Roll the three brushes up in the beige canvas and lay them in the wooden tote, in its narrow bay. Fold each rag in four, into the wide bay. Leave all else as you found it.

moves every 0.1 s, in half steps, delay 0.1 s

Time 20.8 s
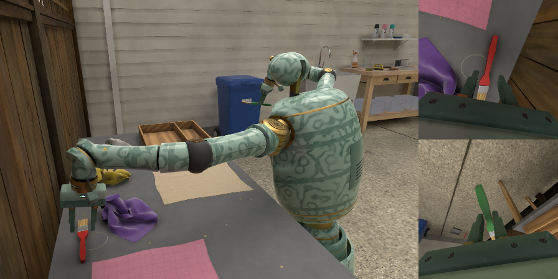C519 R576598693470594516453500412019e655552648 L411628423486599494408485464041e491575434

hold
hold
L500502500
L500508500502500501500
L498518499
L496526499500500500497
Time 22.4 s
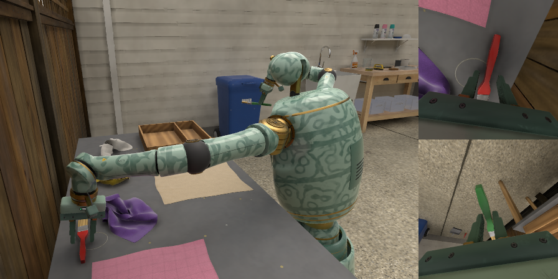C519 R576598693470594516453500412019e655552648 L410637423485599495408484463038e490576436

L501502498
L501504498
L500506500
L500506500
L500506500
L500506500
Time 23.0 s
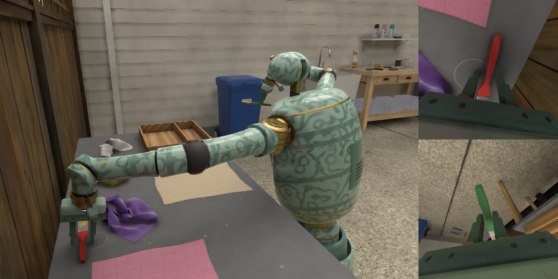C519 R576598693470594516453500412019e655552648 L410638423485599495408484463038e490577436

L502506501
L500500500
hold
hold
hold
hold
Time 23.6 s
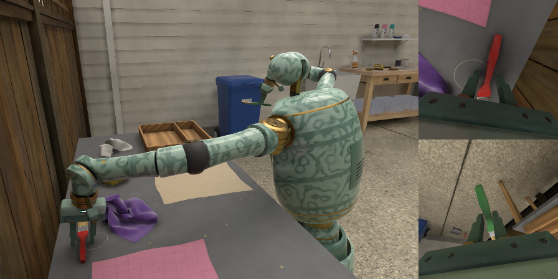C519 R576598693470594516453500412019e655552648 L410638423485599495408484463038e489577436

hold
L501498498
hold
hold
L502498501
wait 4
L501498498
hold
hold
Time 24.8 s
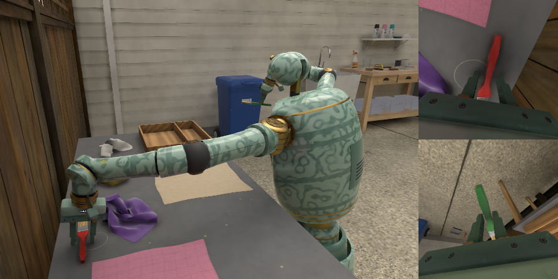C519 R576598693470594516453500412019e655552648 L410638422485599495408484463038e490577436

hold
L500498500500500500493
hold
L503500499500500500493
L503500499
L501500498500500500493
